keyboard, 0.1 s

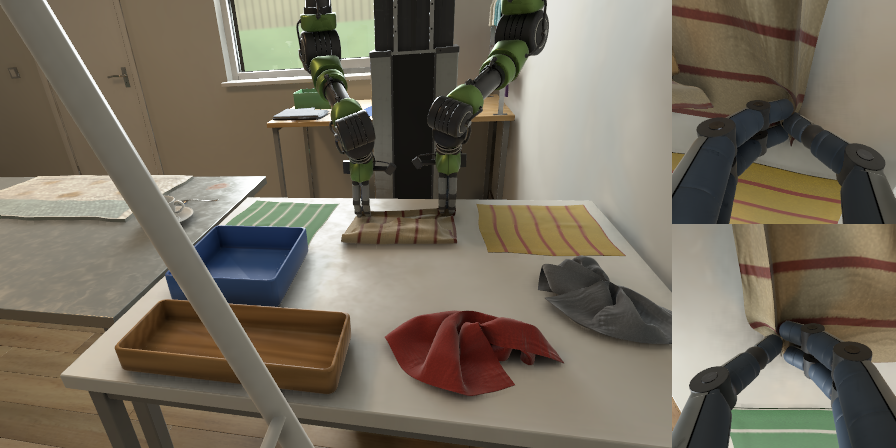R 40 432 1007, 0 100 0, -19 0 -98, 0, tips 0 -10 148, 12 5 148, -12 6 148. L 245 423 967, -2 99 -14, 22 14 96, 0, tips 0 8 144, 12 -1 145, -12 -2 145. Base. Camera 451, -3 42 91, 100 7 0

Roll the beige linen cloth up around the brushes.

R> thumb 0 10 -6 index 0 -9 -4 middle 0 -8 -4
